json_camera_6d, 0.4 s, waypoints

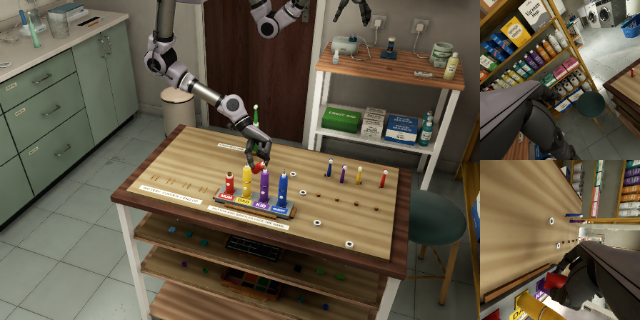R 62 22 1409, -6 98 -21, 97 11 21, 11, tips 15 28 124, 22 64 125, 5 45 62, -12 43 55, -28 40 51. L 431 -543 1616, 0 82 58, -94 -20 28, 96, tips 15 12 123, 26 -105 124, 5 -106 125, -16 -106 122, -40 -102 103. Base. Camera 953, 0 -82 -58
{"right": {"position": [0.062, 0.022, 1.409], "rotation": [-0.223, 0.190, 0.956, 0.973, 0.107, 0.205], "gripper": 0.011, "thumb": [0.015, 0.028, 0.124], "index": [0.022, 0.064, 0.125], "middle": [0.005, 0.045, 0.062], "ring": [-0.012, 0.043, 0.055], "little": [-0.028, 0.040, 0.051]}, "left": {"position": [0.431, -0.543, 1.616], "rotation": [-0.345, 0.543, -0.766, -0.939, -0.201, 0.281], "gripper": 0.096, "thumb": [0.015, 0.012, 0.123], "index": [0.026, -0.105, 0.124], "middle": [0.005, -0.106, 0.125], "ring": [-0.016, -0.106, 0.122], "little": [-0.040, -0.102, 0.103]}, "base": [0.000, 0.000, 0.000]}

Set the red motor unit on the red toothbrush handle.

{"right": {"position": [0.025, -0.002, 1.387], "rotation": [-0.073, 0.470, 0.880, 0.987, -0.090, 0.130], "gripper": 0.000, "thumb": [0.020, 0.053, 0.116], "index": [0.020, 0.040, 0.115], "middle": [0.005, 0.045, 0.062], "ring": [-0.012, 0.043, 0.055], "little": [-0.028, 0.040, 0.051]}, "left": {"position": [0.431, -0.542, 1.616], "rotation": [-0.345, 0.543, -0.766, -0.939, -0.201, 0.281], "gripper": 0.096, "thumb": [0.015, 0.012, 0.123], "index": [0.026, -0.105, 0.124], "middle": [0.005, -0.106, 0.125], "ring": [-0.016, -0.106, 0.122], "little": [-0.040, -0.102, 0.103]}, "base": [0.000, 0.000, 0.000]}
